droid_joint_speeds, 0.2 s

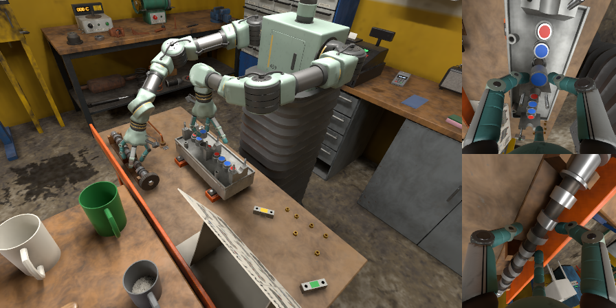R joints 79 25 -111 60 -116 55 -150, 682 -232 57, 34 0 -94, 94 -1 34, 61, tips 0 -39 146, 33 19 146, -34 19 147. L joints 88 0 -100 95 -122 97 -76, 416 -85 174, 0 1 -100, -79 -62 0, 91, tips 0 24 146, 21 -13 147, -98 -56 127. Torso joints 495. Base. Camera 885 609 780, -50 -57 -65, -77 63 5

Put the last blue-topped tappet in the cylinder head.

[-0.01, 0.01, 0.00, 0.00, 0.00, -0.01, 0.00, 0.57, 0.000, 0.000, 0.000, 0.000, 0.000, 0.000, 0.000, 0.000, 0.000, -0.12, -0.02, -0.01, -0.05, -0.12, 0.01, -0.01, 0.46, 0.000, 0.000, 0.000, 0.000, 0.000, 0.000, 0.000, 0.000, 0.000, 0.002, 0.000, 0.000, 0.00]
